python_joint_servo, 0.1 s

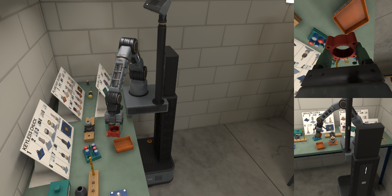R joints -64 29 106 5 33 -15, 269 441 162, 5 21 -98, -97 25 0, 66. Torso joints 583. Base. Camera 253 1312 915, -16 -83 -54, -98 19 1
arm.servo_j([-1.111, 0.499, 1.846, 0.083, 0.582, -0.266])
arm.gripper.move(0.066)
torso.move(0.583)
base.move(0.000, 0.000, 0.000)

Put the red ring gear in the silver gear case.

arm.servo_j([-1.046, 0.360, 2.060, 0.035, 0.510, -0.104])
arm.gripper.move(0.056)
